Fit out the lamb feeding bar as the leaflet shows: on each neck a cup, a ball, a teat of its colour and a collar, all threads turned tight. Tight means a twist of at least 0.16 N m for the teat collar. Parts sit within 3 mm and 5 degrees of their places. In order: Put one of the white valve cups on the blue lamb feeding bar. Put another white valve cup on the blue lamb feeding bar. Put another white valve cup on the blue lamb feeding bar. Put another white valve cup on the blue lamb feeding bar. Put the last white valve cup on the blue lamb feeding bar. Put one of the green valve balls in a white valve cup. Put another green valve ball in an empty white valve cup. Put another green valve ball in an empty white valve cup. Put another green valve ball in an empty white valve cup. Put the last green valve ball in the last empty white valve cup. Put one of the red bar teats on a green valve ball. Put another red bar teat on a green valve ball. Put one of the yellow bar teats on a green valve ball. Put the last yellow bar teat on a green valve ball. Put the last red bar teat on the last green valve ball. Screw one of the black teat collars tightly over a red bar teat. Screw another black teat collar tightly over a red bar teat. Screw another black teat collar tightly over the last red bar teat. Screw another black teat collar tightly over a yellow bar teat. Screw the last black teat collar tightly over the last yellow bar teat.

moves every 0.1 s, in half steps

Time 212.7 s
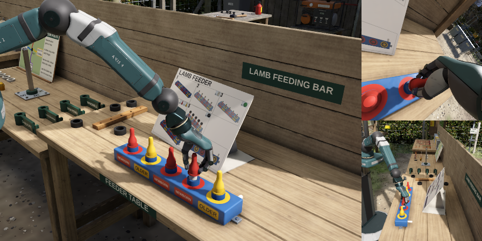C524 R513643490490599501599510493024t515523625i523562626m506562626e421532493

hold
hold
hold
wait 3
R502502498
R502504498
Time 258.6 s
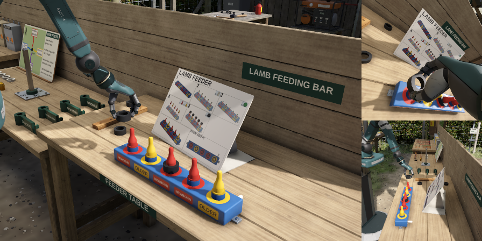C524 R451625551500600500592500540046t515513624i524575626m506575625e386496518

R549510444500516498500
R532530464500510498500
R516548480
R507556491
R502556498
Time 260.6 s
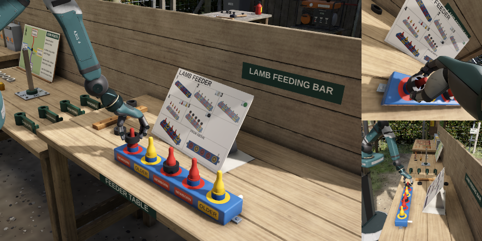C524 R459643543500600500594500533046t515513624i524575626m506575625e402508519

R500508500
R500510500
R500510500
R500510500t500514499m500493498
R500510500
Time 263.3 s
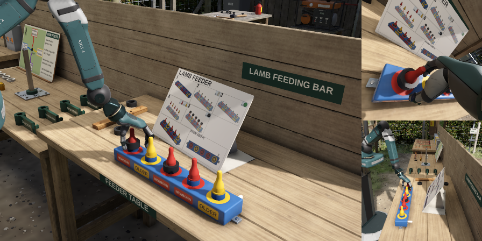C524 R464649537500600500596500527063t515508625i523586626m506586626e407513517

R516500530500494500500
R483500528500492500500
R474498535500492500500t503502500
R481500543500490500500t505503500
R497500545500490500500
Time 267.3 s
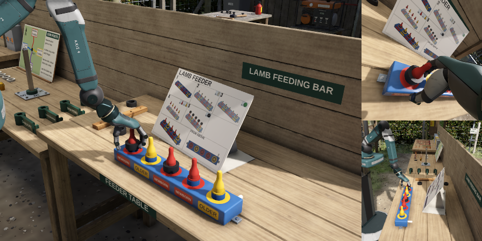C524 R456650536501600500596499528064t515508624i524591625m506583625e406513518

R509502479i499493500m500502500
R532500502i499492500
R529500508500500500500i500496500
R512500503i500501500
R502500498
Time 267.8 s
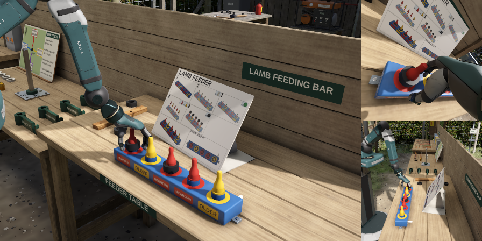C524 R460650535500600500596500526061t515508624i524584625m506585625e407513517

hold
R504500503
R522500513500498500500
R535500526500496500500
R514500529500494500500
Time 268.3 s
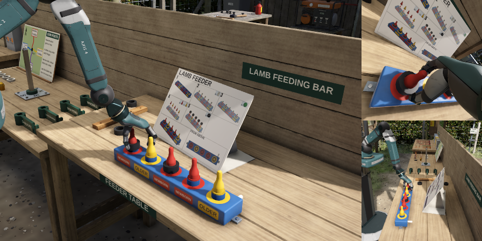C524 R465650539500600500596500528064t514506624i524585625m506585625e408515518

R483500528500492500500
R474500535500490500500
R483500542500490500500t504503501
R497500545502492500500t505504501
R503500542502492500500t505506501
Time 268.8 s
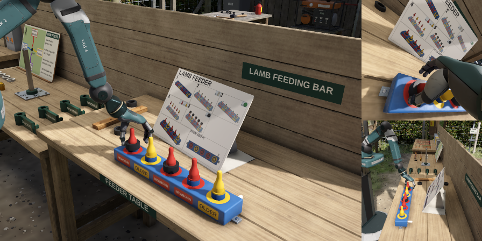C524 R461650548500600500593500536067t515503624i524585625m506585625e407515523

R487500522t503509501
R460500499500496500500t501509500
R444500489t499504500
R448500488t498499500
R482502486500502500500t498497500
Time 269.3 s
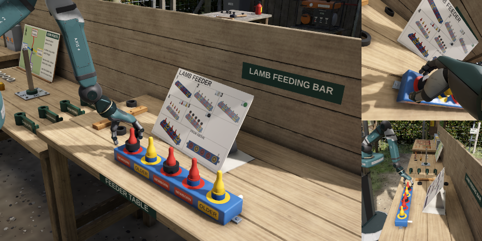C524 R451650548500600500592500538062t516510625i524585625m507589625e404513524

R516502482500506500500m500498500
R527502471500508500500m499495500
R523502461500510502500
R515502456500512502500m499494500
R508500453500512500500
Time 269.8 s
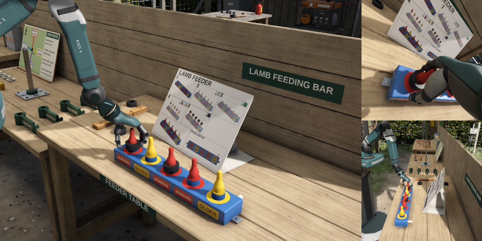C524 R457650540500600500595500531063t515509625i524589625m506586625e406513520

R496500452500510500500
R491502457500508500500m500499501
R509502479i500494501m500502501
R537500504i500493501m500502500
R551500522500498500500
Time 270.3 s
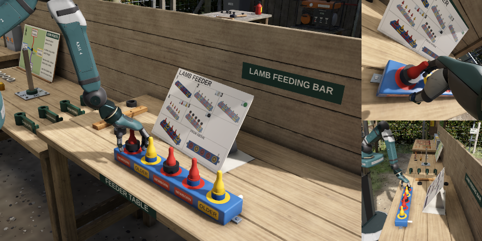C524 R459650535500600500596499526061t515509625i524585626m506585626e408514517

R548500528500496500500i500501500
R516500528500494500500
R483500528500492500500
R474500535500490500500
R483500542500490500500t505503500
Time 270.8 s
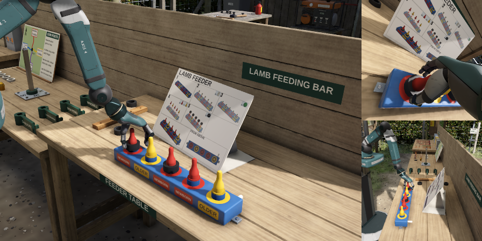C524 R461651544500600499594500533066t512504624i524585626m506585625e408515521

R497500545500492500500
R503500542502492500500t505506500
R487500522t503508500
R460500499t501509500
R444500489500498500500t499504500
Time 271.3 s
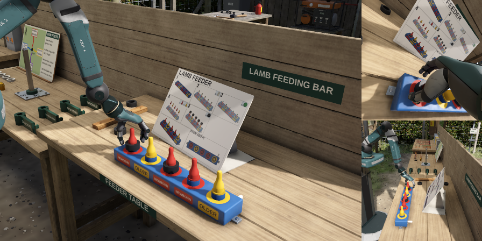C524 R456651549500600500593500538060t517511624i524585626m506585625e406515524

R448500488t498499500
R482500488500500500500t498497500
R516502482500506500500
R529502470500510500500m499496500
R523502459500510502500m499495500
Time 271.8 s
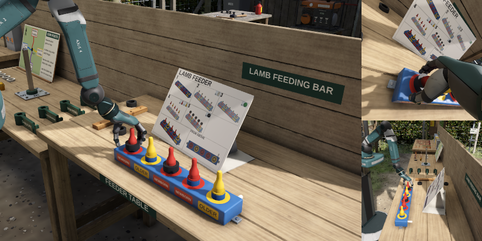C524 R455651544501600500594499535064t516508624i524585626m507589625e406514523

R515502456500510502500
R508500453500510500500m499494499
R496500452500510500500i499497500
R491500457500508500500i499495500m500499500
R510502481i499493500m500502501
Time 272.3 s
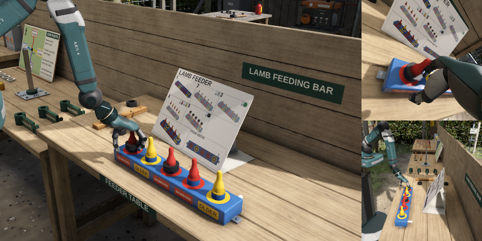C524 R456651534501600500596499527063t515508624i524589625m506583625e407513517

R537502504i500493500
R551500522
R548500528500496500500i500501500
R516500528500494500500i500502500
R483500528500494500500
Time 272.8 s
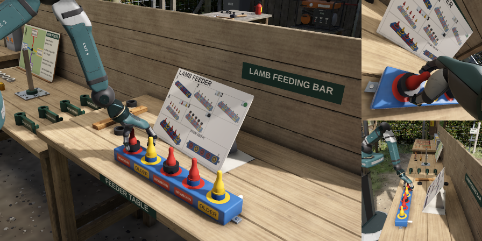C524 R464651540500600500595500530064t512506624i524585625m506585626e409516519

R476500535500492500500
R483500542500490500500t504503501
R497500545500490500500t505505501
R503500542502492500500t505507501
R487498522t503509501
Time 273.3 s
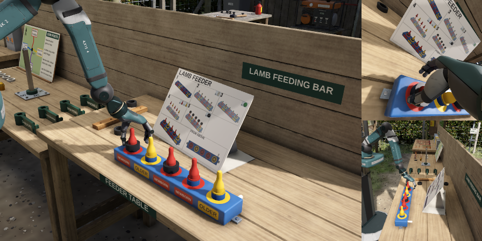C524 R461651550500600500593500537065t517505625i524585625m506585626e407516524

R464500500500498500500t501509500
R467500492500498500500t499504500
Rt498499500
Rt498497500
hold
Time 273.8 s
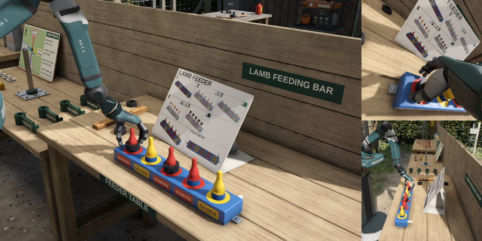C524 R456651549500600500593500538061t516509625i524585625m506585626e406515525

R496500499
R475498495
R461498491500498500500
R484498488500502500500
R516500482500506500500m500498499
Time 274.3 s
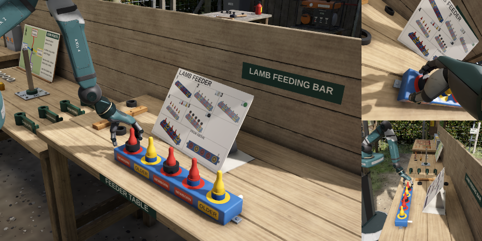C524 R451651548500600500592500538064t515509625i524585625m507589626e405513524

R529502470500508500500m499495499
R525502461500510500500m499495499
R517500456500512500500
R508500453500512500500m499494499
R496500452500510500500
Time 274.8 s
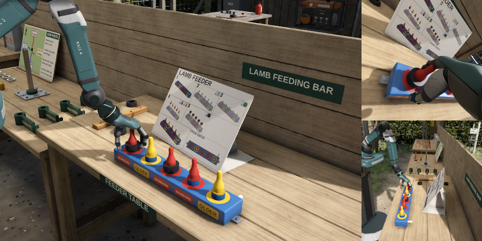C524 R457651538500600500596500529063t515508625i524590625m506584625e407514519

R491500457500508500500i499495500m500499500
R509500479m500502501
R535500504i500492501
R553500522500498500500i500497500
R550500528500496500500i500501500
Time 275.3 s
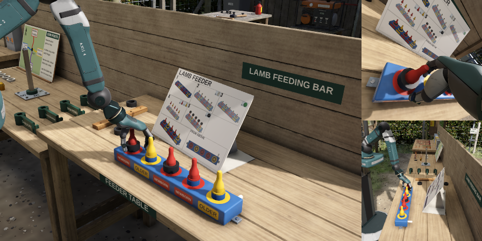C524 R464651537500600500596500527061t515508625i524583625m506585625e409515517

R516500528500494500500
R483500528500492500500
R474500535500492500500
R480500537500492500500t505503500
R484498514t507505500
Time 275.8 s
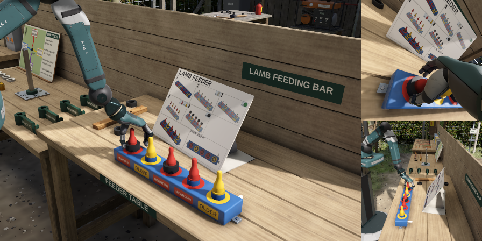C524 R460651545500600499594500534065t513505624i524585625m506585625e408516522

R483498490500502500500
R488500483t504505500
Rt500501500
Rt498499500
hold
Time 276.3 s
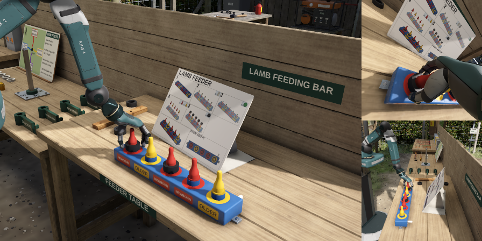C524 R459651543500600500594500533061t516509624i524585625m506585625e407515521

Rt498505500i500495500m500495500
hold
Rt500505500i500495500m500495500
Rt500504500i500495500m500495500
Rt500504500i500495500m500495500
Rt500499500i500499500m500498500
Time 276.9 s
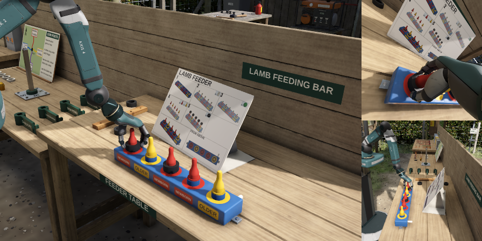C524 R459651543500600500594500533049t515514624i524579625m506578626e407515521

Rt500504500i500499500m500498499
Rt501510499i500496499m500496498
Rt501514498i500494499m500494498
hold
Rt501513498i499493499m500493499
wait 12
Rt501507499i500497499m500497499
Rt500496500i501504500m499504500
Rt499495500i502504500m499505500
Rt496497500i505502500m503505500
Rt492499500i507499500m507503500
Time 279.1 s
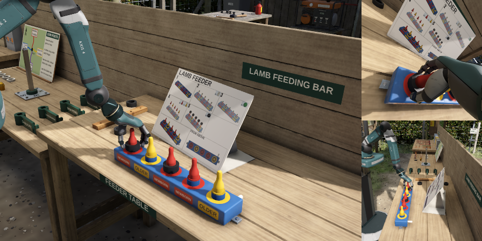C524 R459651543500600500594500533055t513512624i528581625m507582625e407515521

Rt490501500i509497500m509502500
Rt493503500i506497500m507500500
Rt498508500i502494500m503496500
Rt503514499i497491499m500492499
Rt505518498i495490499m499489499
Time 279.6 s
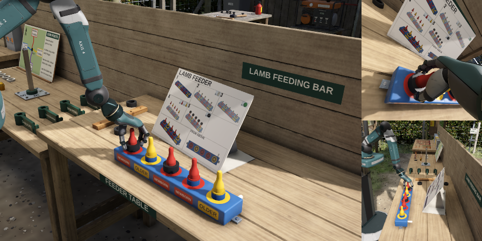C524 R458651543500600500594500533044t505517624i533574625m515579625e407515521

Rt509514499m498491499
Ri496494500m497492499
Rt510514498i494495499m495492498
Rt512514498i492496499m494491498
Rt513515497i491496499m492491498
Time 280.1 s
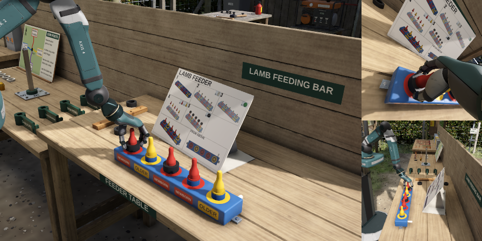C524 R458651543500600499594500533045t509516624i527576625m510578625e407515521

Rt514516497i491495499m492490498
Rt514517497i491494499m493489498
Rt513517497i492494499m495488498
Rt512518497i494493499m496489498
Rt507514498i497494500m498492499
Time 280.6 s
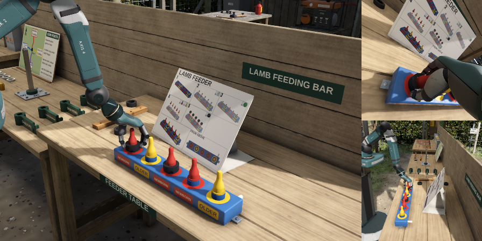C524 R458651543500600499594500534046t516515624i516578625m499574625e407515521

Rt509506499i498500500m498497499
Rt511498500i498505500m497502500
Rt510497500i499505500
Rt501497500i503504500m500503500
Rt494497500i507502500m505505500
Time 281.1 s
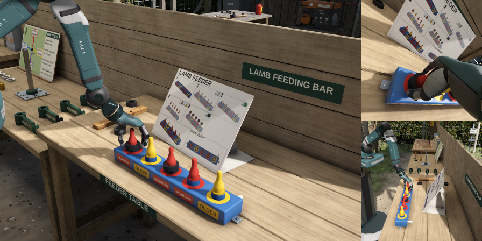C524 R459651543500600500594500533052t525513624i516583625m496577625e407515521

Rt491498500i509500500m508505500
Rt499500500i501500500m500499500
Rt501500500i499500500m499500500
Rt497499500i502500500m504503500
Rt495499500m507505500
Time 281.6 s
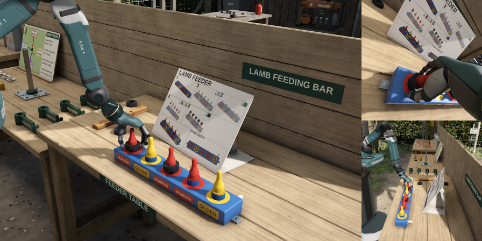C524 R459651543500600500594500533056t518511624i522583625m502581626e407515521

R500496500t495493500i503506500m506509500
R500484500t498491500i501508500m503509500
R497470506t499493500m501507500
R491468523500494500500
R484474546500488500500
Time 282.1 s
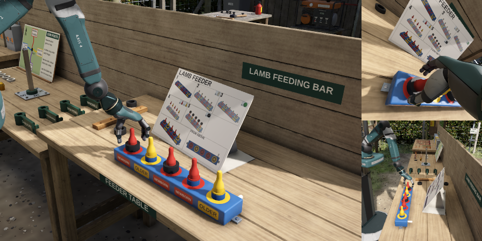C524 R457646546500600500593500536073t515503624i524591625m507591626e404511521

R477486571500484500500
R471494588502480500500
R468504597500476500500
R466510601500476500500
R464514601502478500500
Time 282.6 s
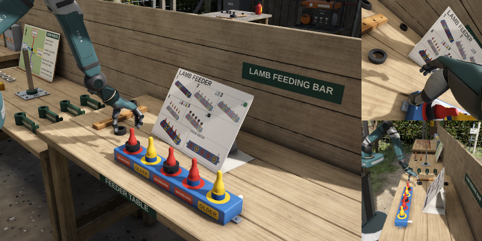C524 R450646569500600500585500553073t515503624i524591625m507591625e399511532

R464514601502478500500
R464518601502478500500
R464522597500480500500
R467524591500482500500
R472524580502484500500
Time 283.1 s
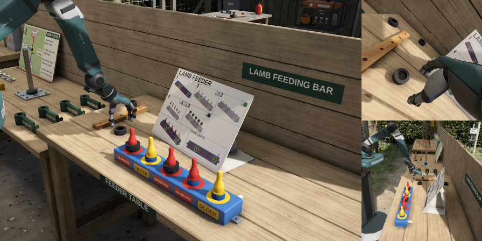C524 R442651592500600500574500567073t515503624i524591625m507591625e396518546

R475526561502488500500
R481528545502492500500
R489524528
R494520513500498500500
R497510504
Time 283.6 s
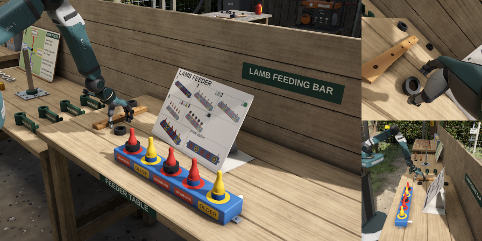C524 R438657602500600500570500572073t515503624i524591625m507591625e395525552

hold
hold
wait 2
R500518500t500505500i500494500m500495500
R500534502
R500536502t500505500i500494500m500495500
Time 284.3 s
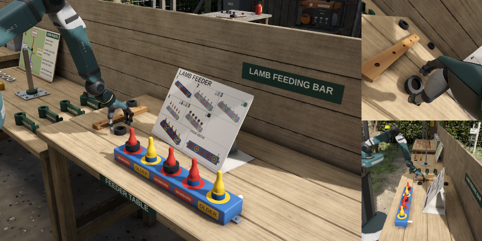C524 R438660602500600500569500572068t515505624i524588625m506589626e396528554

R500528500t500504500i500495500m500495500
Rt500504500i500495500m500495500
Rt500504500i500495500m500495500
R500500500t500504500i500495500m500495500
Rt500504500i500495500m500495500
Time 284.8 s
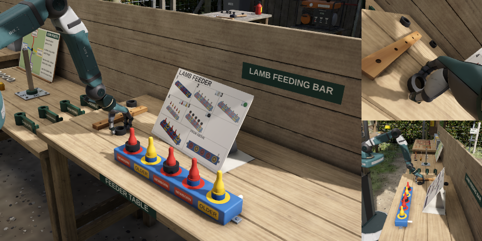C524 R438665603500600500569500572053t515512624i523579625m506580626e397531555

Rt500504500i500495500m500495500
Rt500499500i501500500m500494500
Ri500501500m500494500
Rt500505500i500498500m500499499
Rt501512499i499495500m500498499
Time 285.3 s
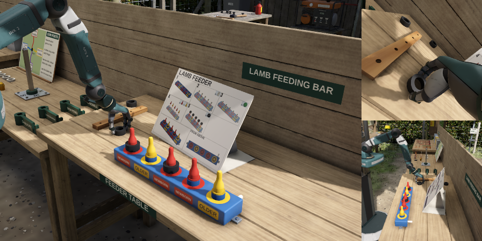C524 R438665603500600500569500572050t515511624i524577625m506575626e397531555

Rt501517498i499493499m500496498
Rt501514498m500494498
Rt500514498i500492499m500492498
hold
hold
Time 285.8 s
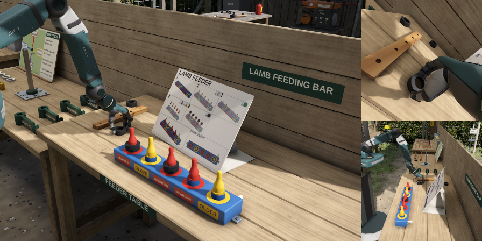C524 R438665603500600500569500572046t515514624i524576625m507576625e397531555

R500480500
R502456498
R506430487500502500500
R515414474500506500500
R529412458500510500500
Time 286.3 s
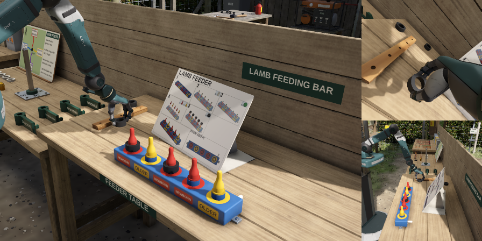C524 R439652600501600501571499571046t515514624i524576625m507576625e394520549

R539420441500514500500
R547432428500518500500
R553444421500520500500
R556456415498520502500
R557466410498522502500t502514499
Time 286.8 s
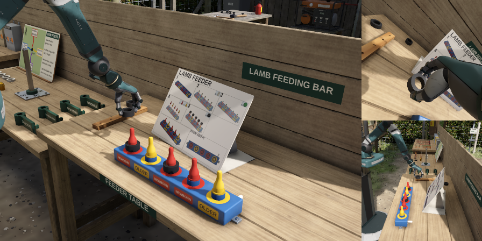C524 R451635582500600501581499558046t515514624i524576625m507576625e393507535

R561472408500522500500
R563476406500522500500
R563480406500522500500
R563482406500522500500
R563484404500522500500
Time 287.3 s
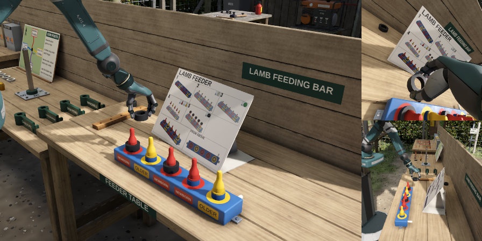C524 R466629561500600501591500542046t516514625i524576625m507575625e396504522

R562484402500522500500
R561486404500522500500
R561486404500520498500
R561486404500520498500
R561484404500520500500
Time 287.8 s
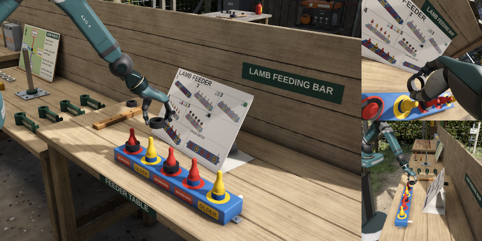C524 R483624534501600501598499521046t516514625i524576625m507575625e400505512

R561486404500520500500
R561488404500518500500
R561492404498518500500
R561494404500518500500
R559500404500516498500
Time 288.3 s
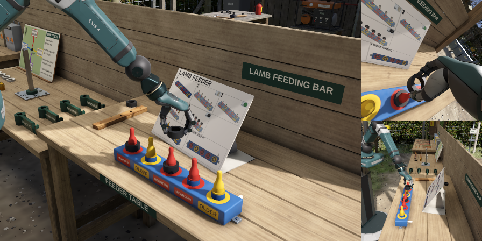C524 R500622509500600501600500503046t516514625i524576625m507575625e406509502

R557506408500516498500
R549516421500512498500
R539528437500510500500
R523544459500506500500
R511556478
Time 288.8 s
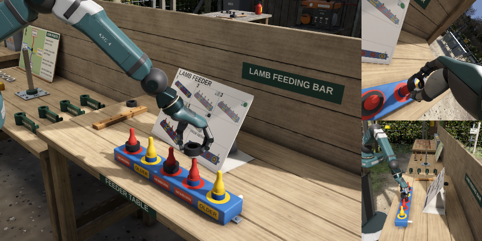C524 R511628491500600501600500492046t516514625i524576625m507575625e414519494

R503560494
R500558498500500498500
R500544500
R500528500
R498514500t501515498i499493499m500494499
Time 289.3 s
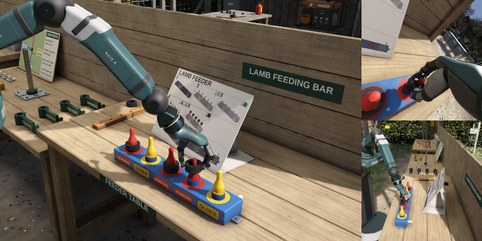C524 R512641490501600500600500492046t516514625i524576625m507575625e419527494

hold
hold
hold
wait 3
R502500500
R504502500
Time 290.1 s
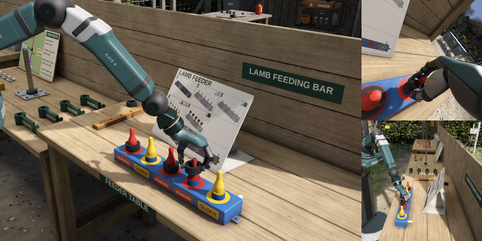C524 R512641490501600500600499492046t516514625i524576625m507576626e419528493

R504504498
R502506498
R500510500
R500510500
R500510500
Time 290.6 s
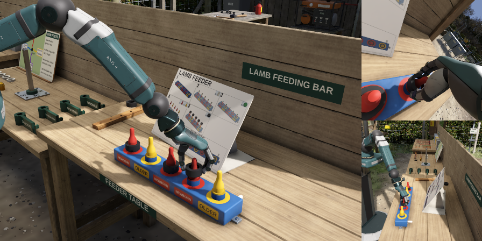C524 R512643490501600500600499492046t516514625i524576625m507576626e420529493

R500510500
R498510500
R500510500
R500510500
R500510500
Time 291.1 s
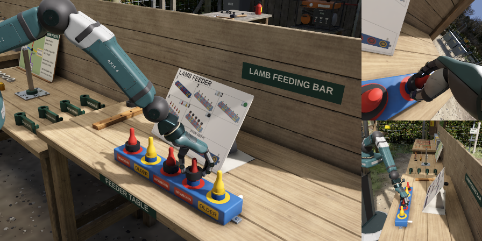C524 R512646490501600500600499492046t516514625i524576625m507576626e421531493

R498510500
R500510500
R500510500
R500508500
R500506500
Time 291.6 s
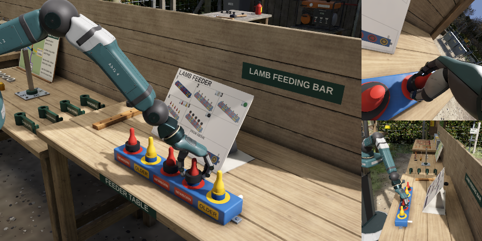C524 R512649490501600500600499492046t515514625i524576625m507575626e422533493

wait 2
Rt500507499i499496499m500497499
R498502500t500501500i500500501m500500501
R496502500t500498500i500502500m500502500
R494502501t500496500i500504500m500504500
R488502499t500492500i500509499m500510499
R481498496t500495500i500509499m500510499
